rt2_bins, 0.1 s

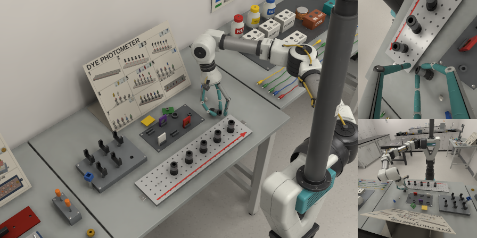R 571 -237 40, -34 -3 -94, 93 11 -35, 31, tips 0 -28 200, 18 9 200, -16 9 199. Base. Camera -278 705 1406, 51 -43 -75, -65 -76 0

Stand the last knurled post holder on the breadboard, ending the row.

0 129 131 132 130 114 128 231 128 128 128 128 128 128 128 128 128 128 128 128
